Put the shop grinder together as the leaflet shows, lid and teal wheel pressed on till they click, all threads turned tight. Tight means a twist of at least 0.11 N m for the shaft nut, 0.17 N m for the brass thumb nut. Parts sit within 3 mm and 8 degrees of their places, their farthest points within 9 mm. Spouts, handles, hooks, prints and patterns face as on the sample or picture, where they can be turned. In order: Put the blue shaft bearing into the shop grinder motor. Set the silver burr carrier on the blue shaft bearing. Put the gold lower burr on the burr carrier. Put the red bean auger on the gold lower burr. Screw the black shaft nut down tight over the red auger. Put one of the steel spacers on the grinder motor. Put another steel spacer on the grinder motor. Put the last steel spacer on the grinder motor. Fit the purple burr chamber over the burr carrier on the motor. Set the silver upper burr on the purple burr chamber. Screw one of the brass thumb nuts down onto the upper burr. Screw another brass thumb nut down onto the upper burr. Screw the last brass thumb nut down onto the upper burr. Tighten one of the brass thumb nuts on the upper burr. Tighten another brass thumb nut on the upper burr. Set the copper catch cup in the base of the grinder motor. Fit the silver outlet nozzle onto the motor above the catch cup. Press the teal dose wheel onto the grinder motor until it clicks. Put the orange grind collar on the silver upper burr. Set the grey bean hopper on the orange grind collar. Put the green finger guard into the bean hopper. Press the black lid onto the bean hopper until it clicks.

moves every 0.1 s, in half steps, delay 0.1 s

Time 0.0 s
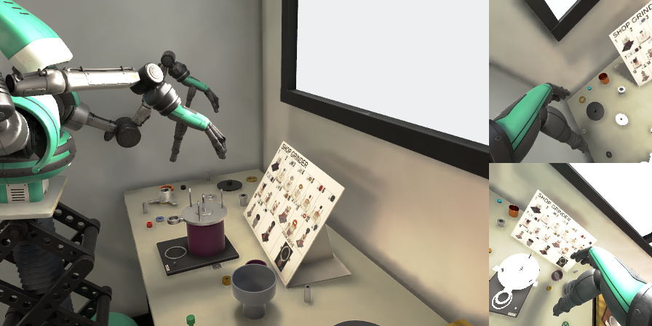C520 R469578475499600500597501526096t515488623i521606624m504606625r487607622l472604602e393524400 L457578608500600500404500473096t515512623i521394624m504394625r487393622l472396602e384597605

hold
B502496502
B507486506
B514471511
L507500492 B520458516
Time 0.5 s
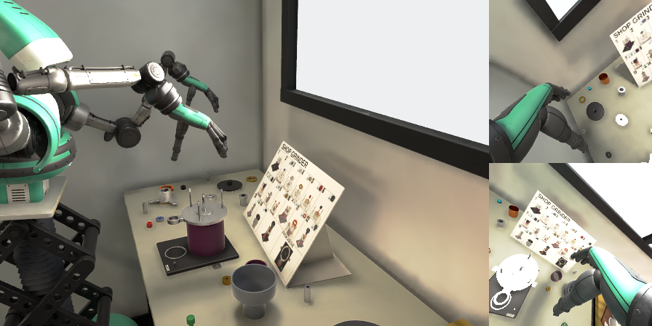C520 R471577474500600500596500527096t515488623i521606624m504606625r487607622l472604602e396524399 L457578608500600499404500472096t515512623i521394624m504394625r487393622l472396602e385597603

B525449520
B527445522
R501500498 B527446522
B523452520
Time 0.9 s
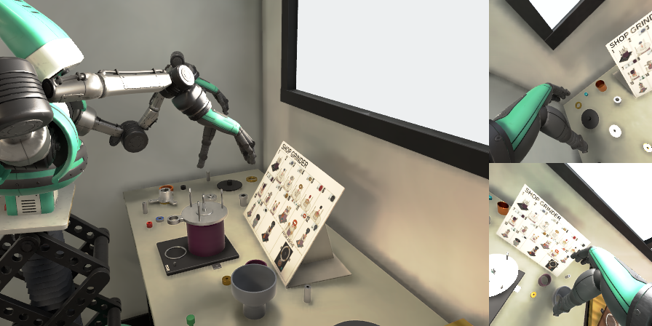C520 R490578463499600500595501532096t515488623i521606624m504606625r487607622l472604602e416524386 L468578595500600500406500466096t515512623i521394624m504394625r487393622l472396602e394597589

B519462516
B512475510
B506489504
hold
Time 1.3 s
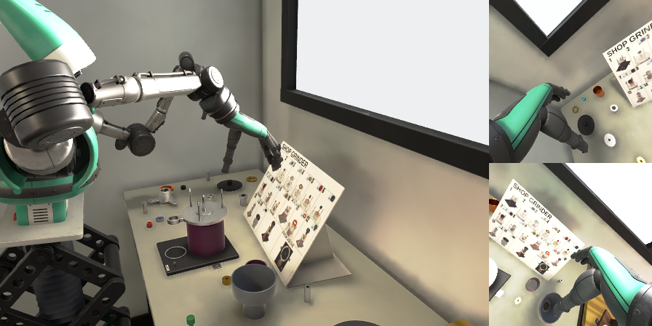C520 R502578457499600500593501536096t515488623i521606624m504606625r487607622l472604602e433524376 L476578588499600500407500463096t515512623i521394624m504394625r487393622l472396602e402597578

hold
hold
hold
hold
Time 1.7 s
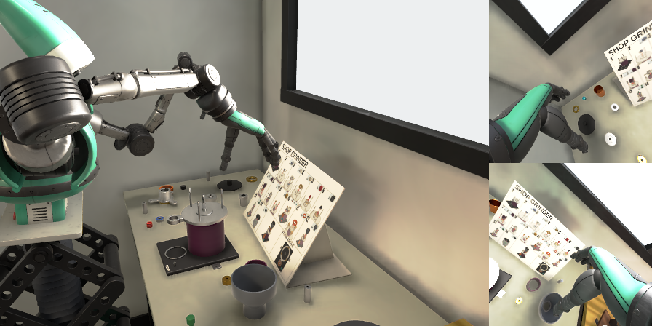C520 R501577458500600500593500536096t515488623i521606624m504606625r487607622l472604602e434524376 L474578590500600500407500463096t515512623i521394624m504394625r487393622l472396602e403597578

hold
hold
hold
hold
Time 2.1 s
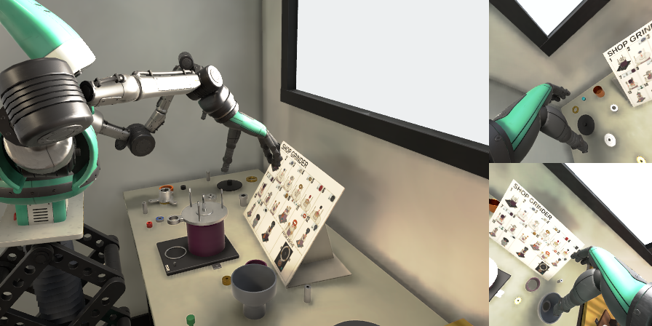C520 R501578458499600500593501536096t515488623i521606624m504606625r487607622l472604602e434524376 L475578589500600500407500463096t515512623i521394624m504394625r487393622l472396602e403597578

hold
R501506498 L501506498
R502522501e506522500 L502522501e502520504
R502540501499500502500e508546499 L502540501499500502500e503540508
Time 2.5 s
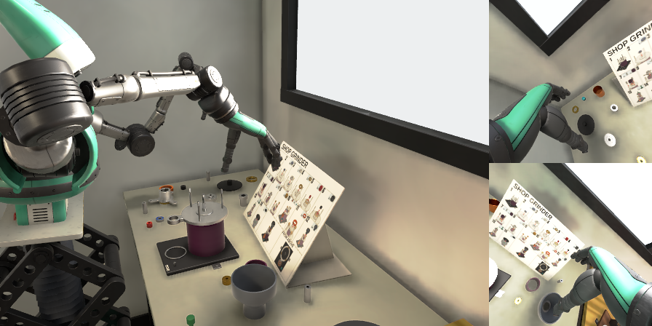C520 R502578458499600500593501536096t515488623i521606624m504606625r487607622l472604602e434524376 L475579589500600500407500463096t515512623i521394624m504394625r487393622l472396602e403597578

R502554501e511564496 L502556501e506556511
R504550501e508564494 L503550500e504552514
R501542498e507562492 L500542500e500544521
R496524499501500498500e504556493 L496524499501500498500e503532524
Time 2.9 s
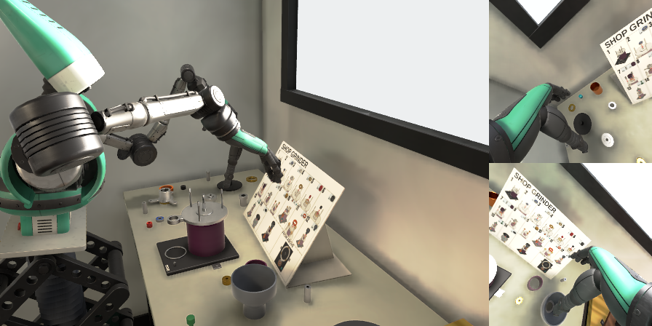C520 R502589458499600500593502536096t515488623i521606624m504606625r487607622l472604602e436534375 L476590589499600499407499463096t515512623i521394624m504394625r487393622l472396602e403607580

R493506499 L494504498e503514518
R496496499
hold
hold
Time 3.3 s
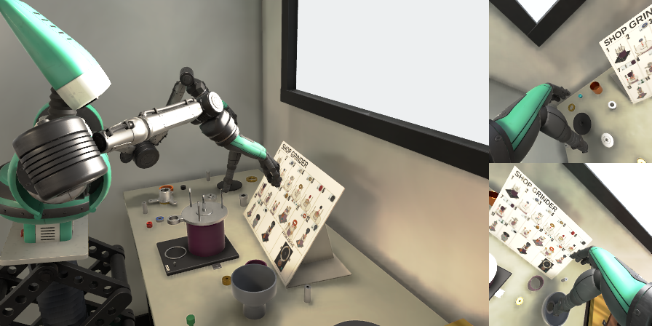C520 R501590458499600500593500536096t515488623i521606624m504606625r487607622l472604602e436542374 L475591589500600500407500463096t515512623i521394624m504394625r487393622l472396602e404611583

hold
hold
Lr500502501
Li501500500m501500500r500525500l501510505
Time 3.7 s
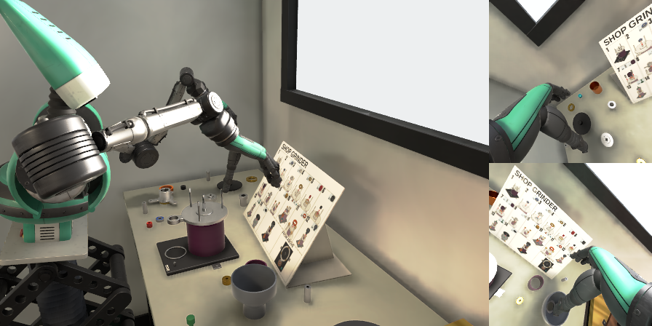C520 R501591458499600500593501536096t515488623i521606624m504606625r487607622l472604602e436542374 L475591589500600500407500463096t515512623i521394624m504394625r487393622l472396602e403611583

Li502500500m502500500r501555484l504540505
Lr502560458l507562484
Li502500500r502539446l506553457
Ll503525454
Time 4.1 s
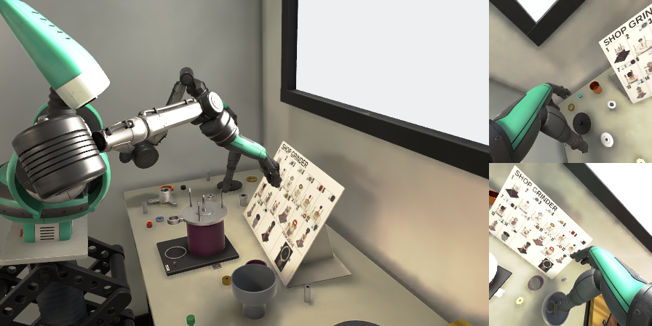C520 R501591458499600500593501536096t515488623i521606624m504606625r487607622l472604602e436542374 L475591589500600500407500463096t515512623i523394624m506394625r489455594l477449599e403611583

Ll500503474
Lr501500496l500499491
Ll500499497
Rr500498500 Lr500500499l501500498
Ri501500500m501500500r500475500l501490505
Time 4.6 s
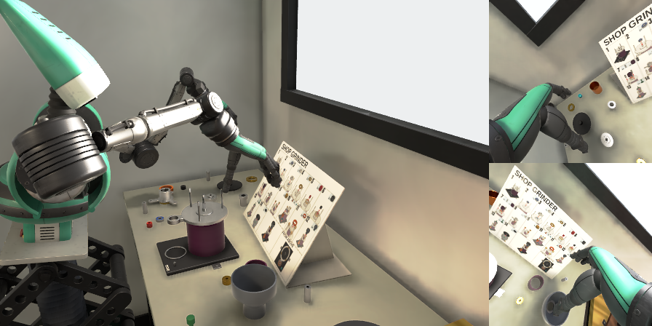C520 R501591458499600500593501536096t515488623i521606624m504606625r487607622l472604602e436542374 L475591589500600500407500463096t515512623i524395624m506394625r490460567l478461561e403611583

Ri502500500m502500500r501445484l504460505
Rr502440459l507438484 Ll500500499
Ri502500500r502461446l506447457
Rr502486464l503475456
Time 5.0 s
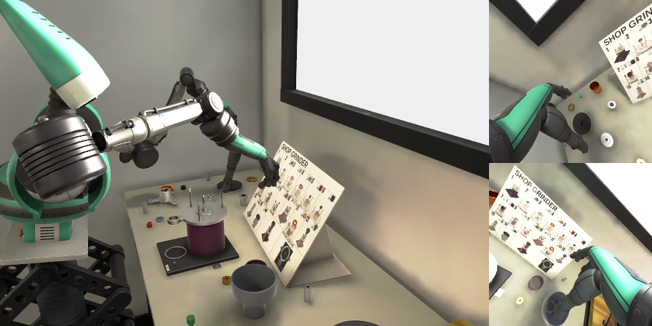C520 R501591458499600500593501536096t515488623i523605624m506606625r488553606l476564607e436542374 L475591589500600500407500463096t515512623i524395624m506394625r490460566l479461560e403611583

Rr501498487l500497472
Rr500500498l500501493
Rr500501496l500501496
R501498496
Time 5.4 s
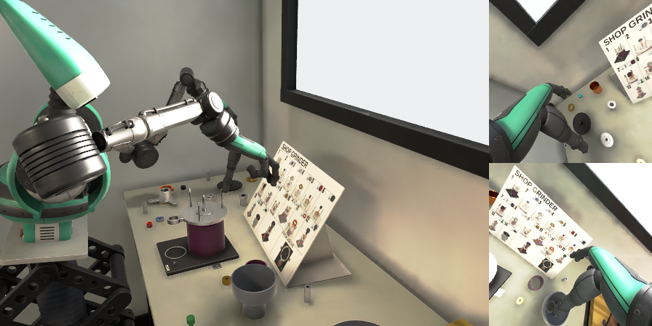C520 R501591458499600500593501536096t515488623i524605624m506606625r490539570l478539562e436542374 L475591589500600500407500463096t515512623i524395624m506394625r490460566l479461559e403611583

R507496485r500500498
R513492472503502500500r500500499e490520484
R518492460504502498500e487534478
R522492453506500500500e488548474
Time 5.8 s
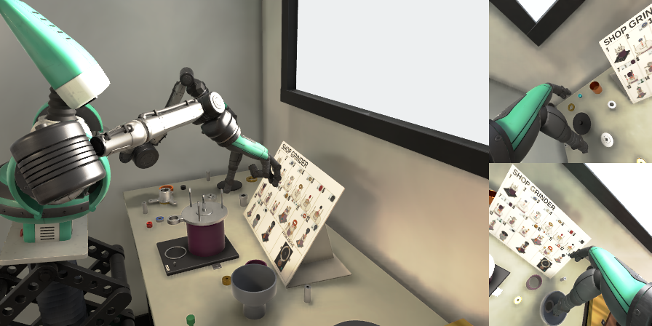C520 R503590455499600501593500536096t515488623i524605624m506606625r490540567l478539560e436544372 L475591589500600500407500463096t515512623i524395624m506394625r490460566l479461559e403611583

R523498451504496501500e494564474
R522502453506492502500e498574477
R518510463506488502500
R518516479507482504500e518584494
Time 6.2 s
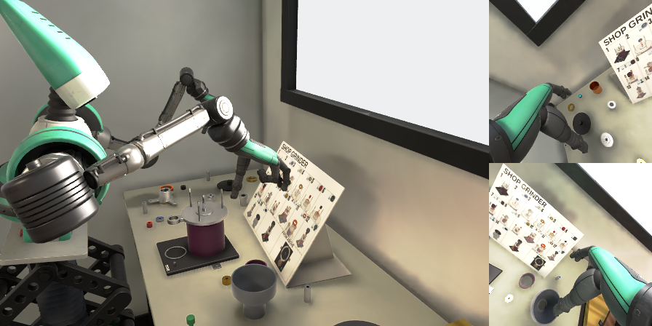C520 R507590446499600505593499538096t515488623i524605624m506606625r490540566l478539560e434557367 L475591589500600500407500463096t515512623i524395624m506394625r490460566l479461559e403611583

R515522497505474504500e529584506 Le500502500
R513524519503466503500e540582518
R509522539502460501500e551578533
R506516558501456498500e557566541
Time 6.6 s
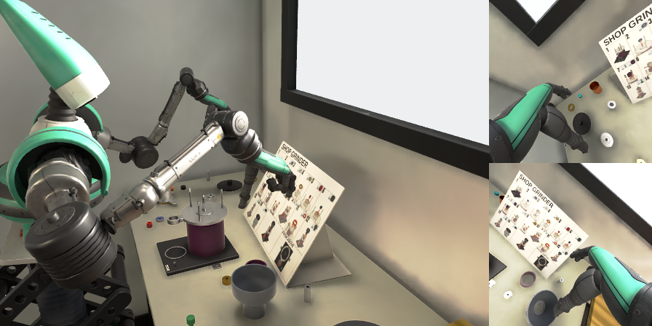C520 R510594445495599509585500553096t515488623i524605624m506606625r490540566l478539560e439574368 L475591589500600500407500463096t515512623i524395624m506394625r490460566l479461559e403611583

R501510569498454496500e559550548
R497506577495454493500e561538555
R496494575494456492500e555522555
R491494569494462492500e548512552
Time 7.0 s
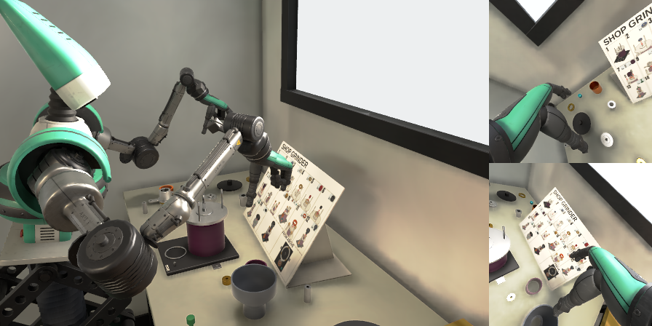C520 R511596458494600506563499578096t515488623i524605624m506606625r490540566l478539560e451586378 L475591589500600500407500463096t515512623i524395624m506394625r490460566l479461559e403611583

R490492557494468492500e539506544
R491494545495474493500e529502533
R495494530497482495500e519500521
hold
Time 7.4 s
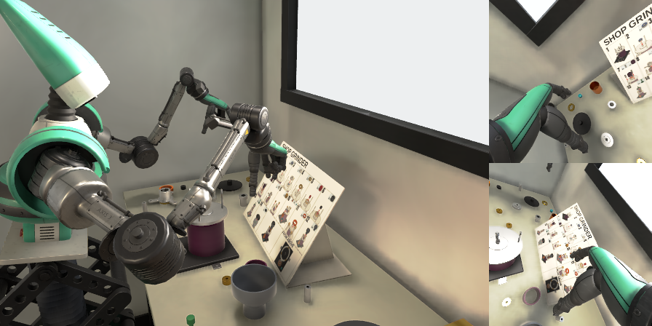C520 R509595470499600500542500591096t515488623i524605624m506606625r490540566l478539560e460587387 L475591589500600500407500463096t515512623i524395624m506394625r490460566l479461559e403611583

R499496504
hold
hold
hold
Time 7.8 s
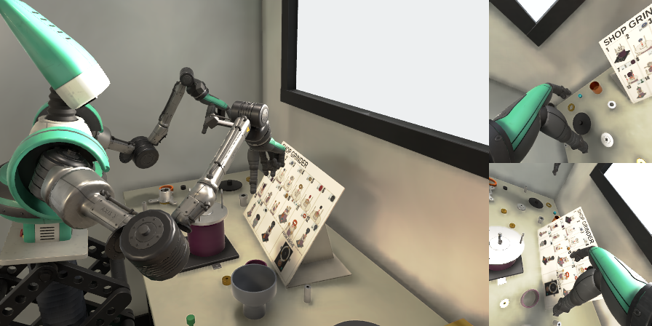C520 R509595472500600500539500592096t515488623i524605624m506606625r490540566l478539560e461587388 L475591589500600500407500463096t515512623i524395624m506394625r490460566l479461559e403611583

R495486503t500505501i500491501m500494500
R488474508500498500500t500511501i500486501m500489500
R473478522500494500500t500511501i500486500m500488500
R457494537500492500500t500513500i500489500m500488500
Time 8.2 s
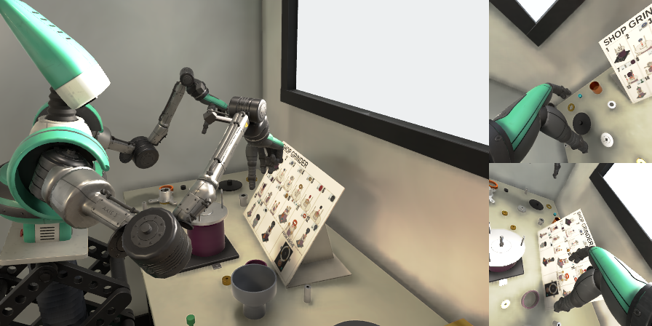C520 R508592473500600500538500592086t515495624i524594626m506598625r490540566l478539560e462587389 L475591589500600500407500463096t515512623i524395624m506394625r490460566l479461559e403611583

R437512554500490500500t500512500i500488500m500488500
R423522565500488500500t500513500i500487500m500488500
R415528572500486500500t500513500i500489500m501488500
R413528573502484501500t500511500i500495500m501489500
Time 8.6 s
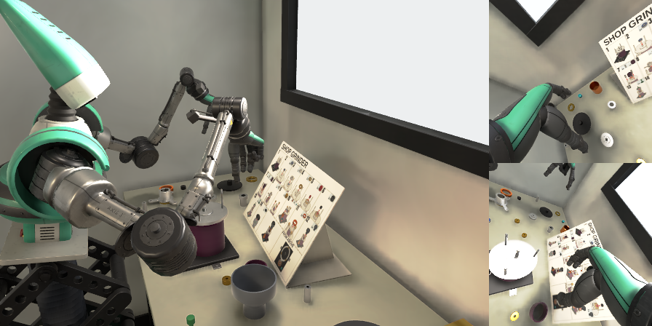C520 R494594485500600500531500595056t515510624i524579625m506584625r490540566l478539560e464588393 L475591589500600500407500463096t515512623i524395624m506394625r490460566l479461559e403611583

R415528572502484501500t500503500i500497500m500495500
R415528572502486501500t500502500i500499500m500497500
R415528575500486500500t500502500i500497500m500498500
R415528575500486500500t501513498i499493499m500493498r500500498l501500498
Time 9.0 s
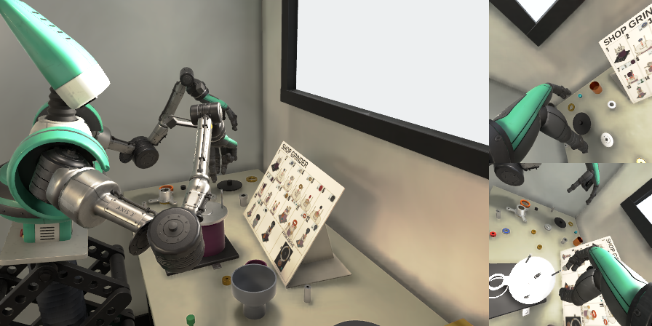C520 R477600499500600500521500598043t515517624i524575625m506576625r490540566l478539560e467593401 L475591589500600500407500463096t515512623i524395624m506394625r490460566l479461559e403611583

R415528575500486500500t500501500i500499500m500499500r500500499l501500500e519514564
R415528572502486501500i500502500r500500501
R416534570502484501500r500500501
R419544567502486501500
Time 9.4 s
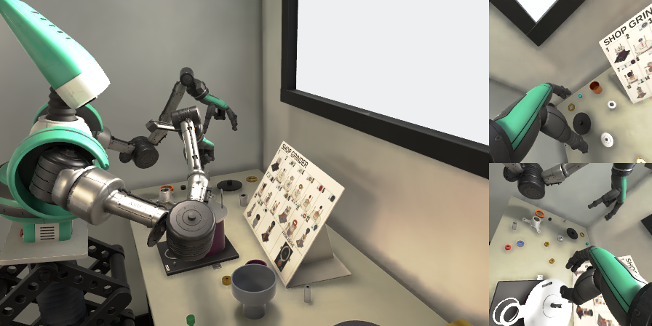C520 R460606515500600500511500599038t515520624i524573625m506574625r490540566l479539559e471596415 L475591589500600500407500463096t515512623i524395624m506394625r490460566l479461559e403611583

R425558562500488500500i500501500m500501500
R432570558500488500500
R436578556502488501500
R437580554502488501500
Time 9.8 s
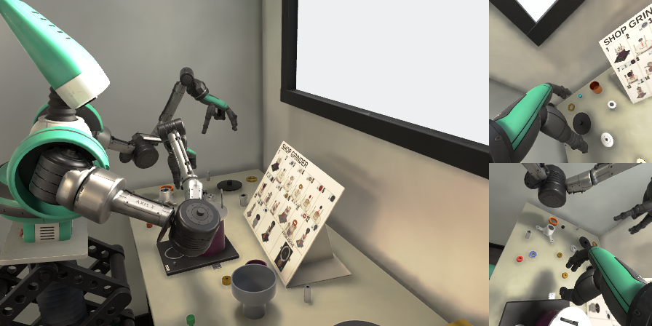C520 R445619527500600499502501600041t515519624i524575625m507575625r490540566l479539560e471602428 L475591589500600500407500463096t515512623i524395624m506394625r490460566l479461559e403611583

R437580554500490500500
R437578554501490498500
R439578553503490500500
R443574548502490501500
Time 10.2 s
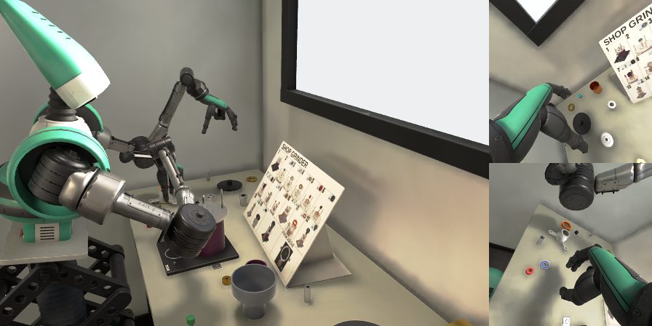C520 R432635539500600499494501600041t515518624i524575625m507575625r490540566l479539560e467610439 L475591589500600500407500463096t515512623i524395624m506394625r490460566l479461559e403611583

R452566541500492500500
R464556533500494500500
R476542522
R487530512503498500500
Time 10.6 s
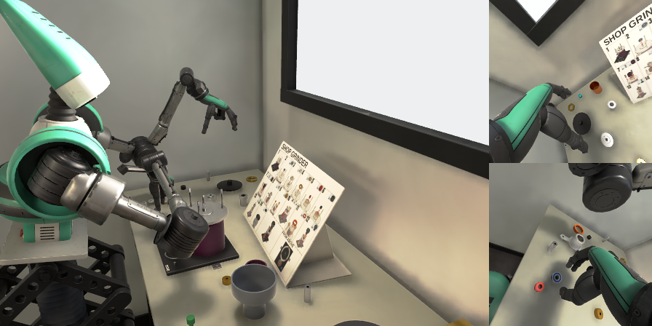C520 R422648547499600499489501599041t515518624i524575625m507575625r490540566l479539560e461616447 L475591589500600500407500463096t515512623i524395624m506394625r490460566l479461559e403611583

R492516506
hold
hold
hold
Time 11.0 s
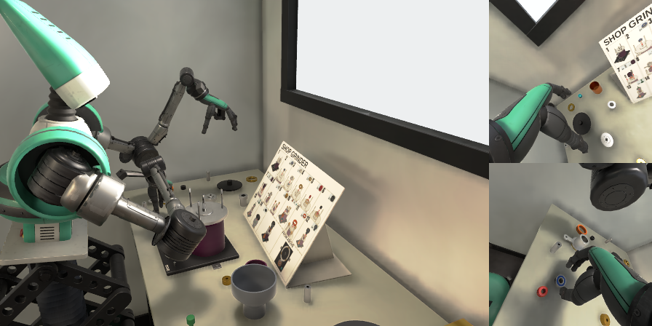C520 R421651548500600500488500599041t515518624i524575625m507575625r490540566l479539560e460618448 L475591589500600500407500463096t515512623i524395624m506394625r490460566l479461559e403611583

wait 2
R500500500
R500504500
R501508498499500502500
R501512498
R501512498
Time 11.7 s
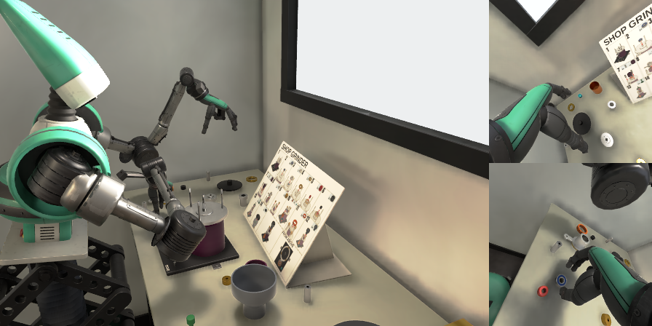C520 R421652548499600500488500599041t515518624i524575625m507575625r490540566l479539560e460618447 L475591589500600500407500463096t515512623i524395624m506394625r490460566l479461559e403611583

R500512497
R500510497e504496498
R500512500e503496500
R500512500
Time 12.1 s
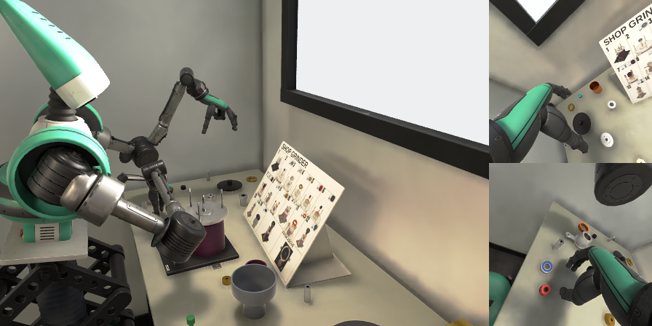C520 R421655547499600500488500599041t515518624i524575625m507575625r490540566l479539560e459618447 L475591589500600500407500463096t515512623i524395624m506394625r490460566l479461559e403611583

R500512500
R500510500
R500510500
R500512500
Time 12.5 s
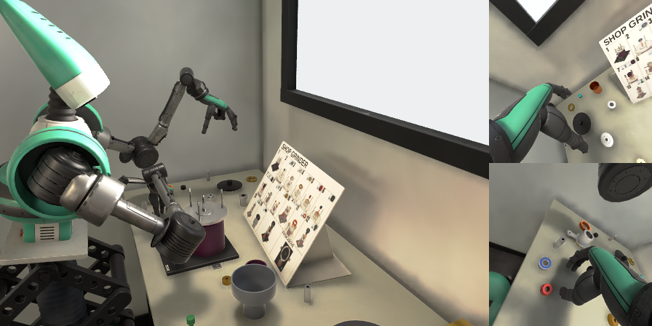C520 R421657547499600500488500599041t515518624i524575625m507575625r490540566l479539560e459619446 L475591589500600500407500463096t515512623i524395624m506394625r490460566l479461559e403611583

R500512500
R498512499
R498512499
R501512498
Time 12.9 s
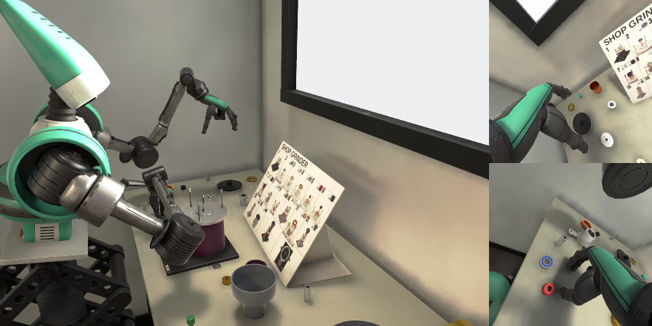C520 R421660547499600500488500599041t515518624i524575625m507575625r490540566l479539560e459619446 L475591589500600500407500463096t515512623i524395624m506394625r490460566l479461559e403611583

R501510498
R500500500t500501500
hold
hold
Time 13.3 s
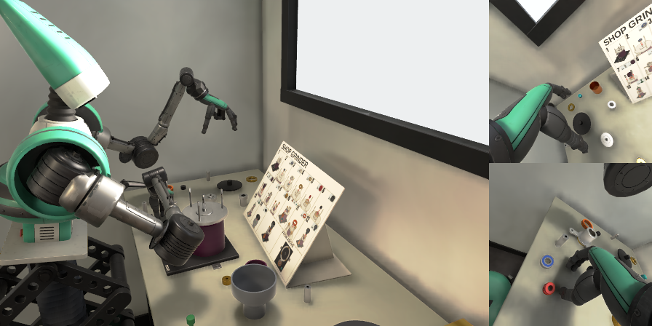C520 R421660547499600499488500599041t515519624i524575625m506575625r490540566l479539560e458620446 L475591589500600500407500463096t515512623i524395624m506394625r490460566l479461559e403611583

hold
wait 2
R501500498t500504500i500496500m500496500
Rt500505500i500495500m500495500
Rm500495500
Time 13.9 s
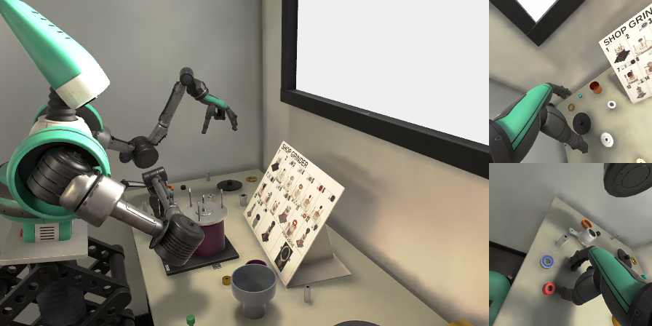C520 R421660547499600500488500599040t515519624i524574625m506574625r490540566l479539560e458620446 L475591589500600500407500463096t515512623i524395624m506394625r490460566l479461559e403611583

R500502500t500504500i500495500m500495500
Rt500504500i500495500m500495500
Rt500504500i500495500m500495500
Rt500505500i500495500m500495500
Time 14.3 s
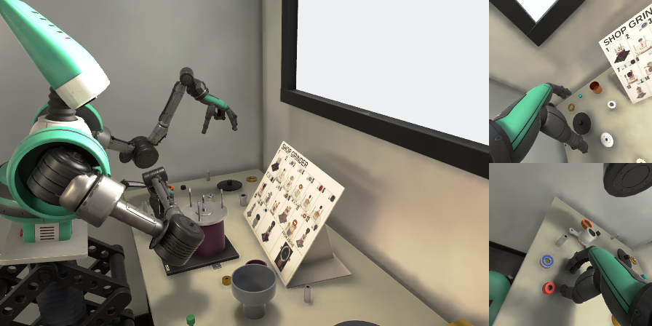C520 R421660547499600500488500599029t515523625i524567625m506567625r490540566l479539560e459620446 L475591589500600500407500463096t515512623i524395624m506394625r490460566l479461559e403611583

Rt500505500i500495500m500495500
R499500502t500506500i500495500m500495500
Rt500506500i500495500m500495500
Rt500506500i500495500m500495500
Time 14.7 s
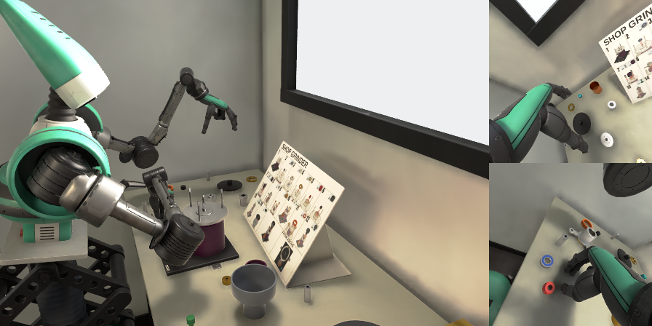C520 R421660547499600499488500599019t515527625i524561625m506561625r490540566l479539560e459620446 L475591589500600500407500463096t515512623i524395624m506394625r490460566l479461559e403611583

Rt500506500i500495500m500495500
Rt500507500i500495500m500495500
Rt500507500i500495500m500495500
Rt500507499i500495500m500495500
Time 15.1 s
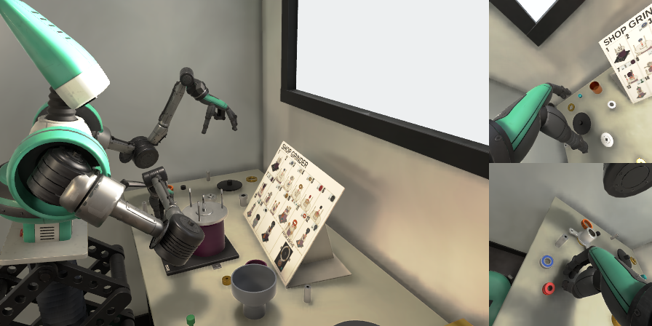C520 R421660547499600500488500599007t515533625i524555626m506555625r490540566l479539560e459620446 L475591589500600500407500463096t515512623i524395624m506394625r490460566l479461559e403611583

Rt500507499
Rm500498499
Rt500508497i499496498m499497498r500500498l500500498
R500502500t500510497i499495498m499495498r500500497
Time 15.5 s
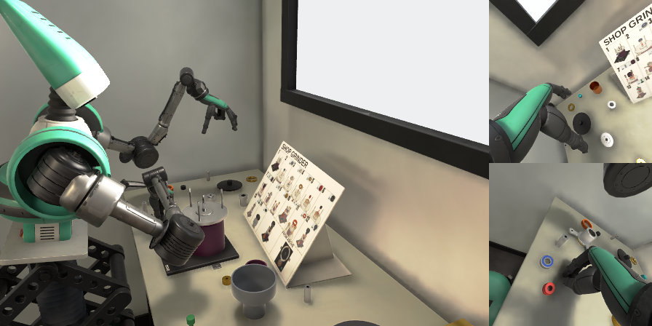C520 R421660547499600500488500599000t515540625i524551626m506551625r490540566l479539560e458620446 L475591589500600500407500463096t515512623i524395624m506394625r490460566l479461559e403611583

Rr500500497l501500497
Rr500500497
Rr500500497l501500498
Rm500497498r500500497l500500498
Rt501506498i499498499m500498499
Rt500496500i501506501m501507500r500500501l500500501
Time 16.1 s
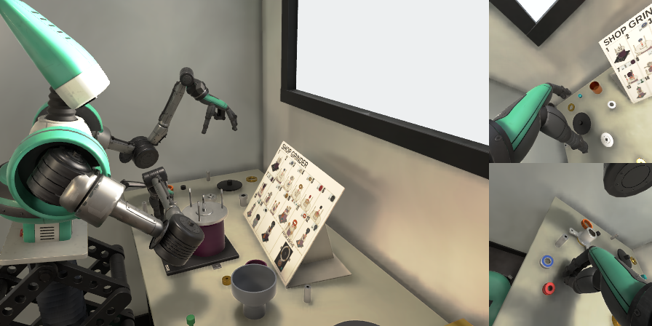C520 R421660547499600500488500599000t515542624i524550625m506550625r490540561l479540555e458620446 L475591589500600500407500463096t515512623i524395624m506394625r490460566l479461559e403611583

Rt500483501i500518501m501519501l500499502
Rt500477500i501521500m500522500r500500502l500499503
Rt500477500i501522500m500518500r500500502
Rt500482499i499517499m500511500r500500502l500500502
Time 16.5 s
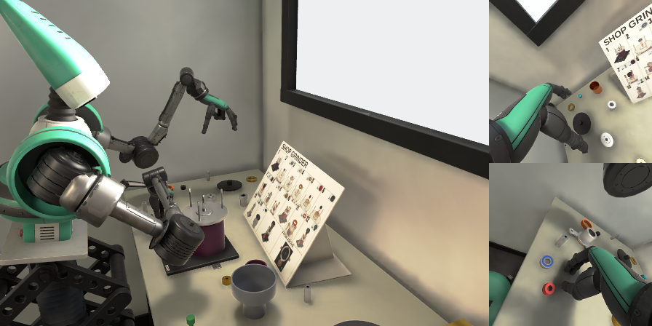C520 R421660547499600500488500599026t515527624i525567626m506568625r490540563l479539557e458620446 L475591589500600500407500463096t515512623i524395624m506394625r490460566l479461559e403611583

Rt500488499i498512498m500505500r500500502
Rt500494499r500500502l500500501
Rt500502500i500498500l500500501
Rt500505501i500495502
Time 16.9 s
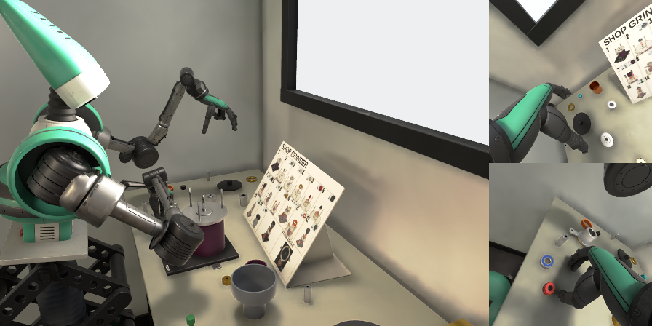C520 R421660547499600500488500599050t515513623i523581624m506574625r490540565l478539559e458620446 L475591589500600500407500463096t515512623i524395624m506394625r490460566l479461559e403611583

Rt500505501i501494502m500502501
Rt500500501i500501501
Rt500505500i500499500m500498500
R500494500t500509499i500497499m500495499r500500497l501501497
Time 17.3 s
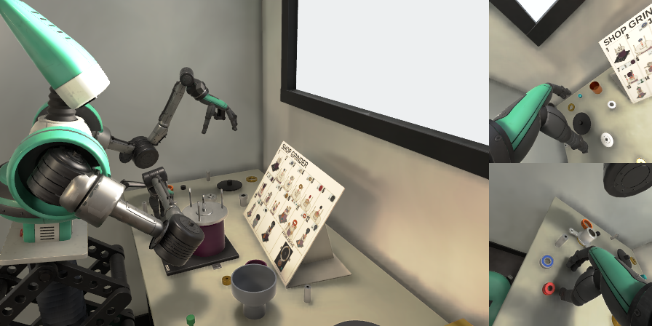C520 R421660547499600500488500599044t515517624i524577626m506575625r490540566l478539559e458620446 L475591589500600500407500463096t515512623i524395624m506394625r490460566l479461559e403611583

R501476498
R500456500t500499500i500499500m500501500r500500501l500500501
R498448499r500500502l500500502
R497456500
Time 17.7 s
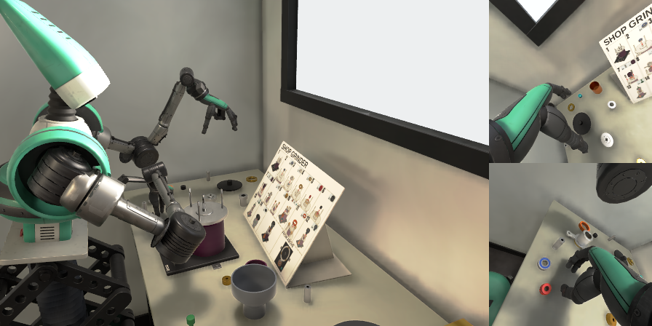C520 R421654547499600500488500599036t515523624i524575625m506572625r490540564l479539558e459619446 L475591589500600500407500463096t515512623i524395624m506394625r490460566l479461559e403611583

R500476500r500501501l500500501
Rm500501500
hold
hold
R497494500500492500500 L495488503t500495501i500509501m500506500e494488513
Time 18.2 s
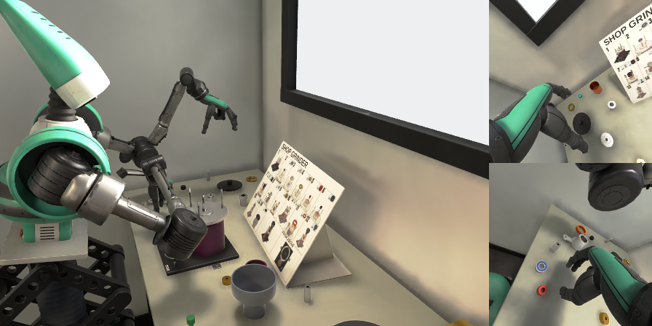C520 R421650547499600500488500599041t515519624i524575625m506575625r491540566l478539560e460617447 L475591589500600500407500463096t515512623i524395624m506394625r490460566l479461559e403611583

R494490500500484500500 L489478506501498498500t500489501i500514501m500511500e488480524
R492486501500476500500 L476484516501496498500t500489501i500514500m500512500e477488527
R487488500500468500500 L462504523500494500500t500487500i500510500m500512500e459504526
R487492500500464500500 L443528536500492500500t500495500i500505500m500505500e422512539
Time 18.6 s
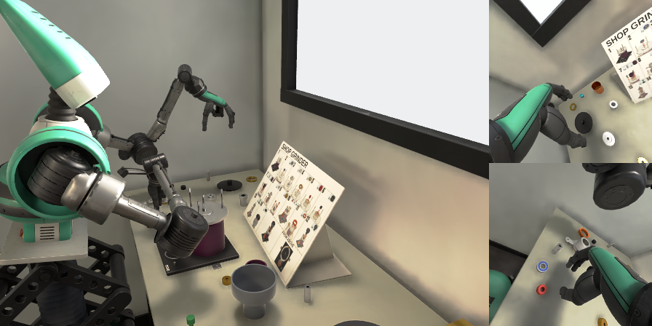C520 R420648547499600500479500598041t515519624i524575625m506575625r491540566l478539560e461615448 L473588590500600501408501461082t515503624i524408625m506404625r490460566l479461559e401608587

R489496501500462500500 L428544547498490499500t500494500m500505500e386510550
R486500501500460500500 L417554550497490500500t500495500i500502500m500502500e361502552
R486502501500460500500 L416554552499488502500t500484500i499507500m500507499r500500498l500500498e352488544
R487502500500462500500 L420552550500488500500t500498500i500501500m500501500r501500500l501500500e353480530
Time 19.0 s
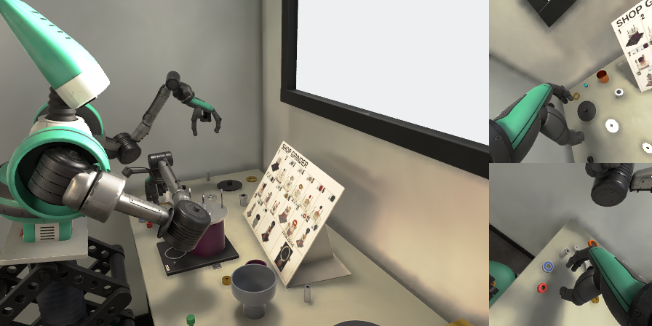C520 R418648547499600500453500588041t515519624i524575625m506575625r491540566l478539560e463612450 L459596599501600500410501456068t515495624i524413625m506411625r490460566l479461559e380610596

R487502500500462500500 L427550545500490500500t500502500i500498500m500501500r500500501l500500501e379496506
R487504500500462500500 L437546536499492502500r500500501
R500500503500504500500 L499498502500500500500
L496502505
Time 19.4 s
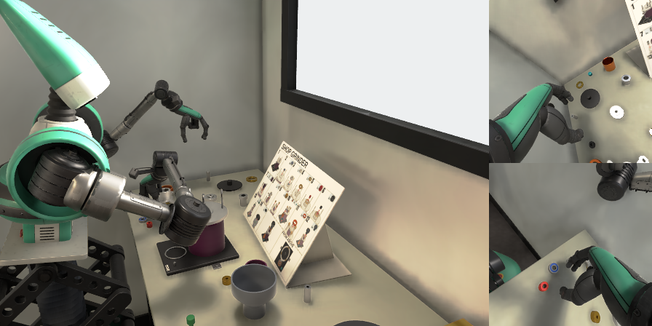C520 R415648547499600500431500573041t515519624i524575625m506575625r491540566l478539560e463611454 L449603605501600501413501451063t515492624i524414625m506413625r490460566l478461560e361608599

R504498498
R498498499500500500500
hold
hold
